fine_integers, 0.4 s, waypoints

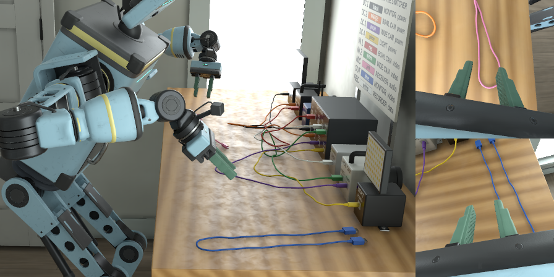R 483 -413 153, 69 14 -71, 19 -98 0, 30. L 275 458 89, -3 -56 -83, -100 4 1, 37. Base. Camera 617 -1709 679, -14 93 -33, 99 16 4
48256,-41350,15319,-28220,-2674,-11649,3030,27508,45763,8906,18383,-19131,5582,3747,0,0,0

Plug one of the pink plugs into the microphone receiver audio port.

48256,-41348,15364,-28221,-2675,-11658,3030,34569,33313,13853,18805,-18023,6382,3747,0,-1,1
